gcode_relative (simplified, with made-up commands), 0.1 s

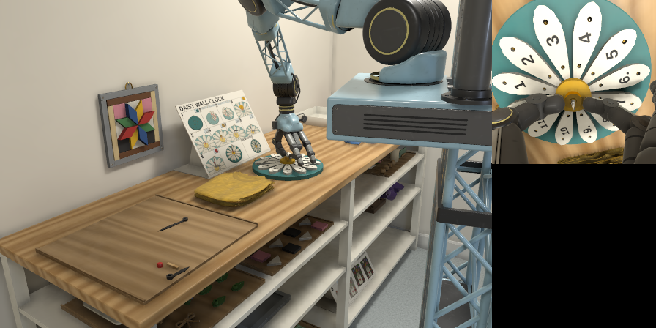R 495 -573 49, -3 3 -100, -82 57 4, 24, tips 0 -25 158, 30 115 164, 0 23 160, -30 117 164. Base. Camera 4 1023 583, 37 -87 -32, -93 -38 -3

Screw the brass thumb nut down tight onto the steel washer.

G91 G1 X-0.1 Y0.9 Z-0.2 A0.0 B0.0 C6.0 S24.6
M100 (index) 0.0 1.4 -1.6
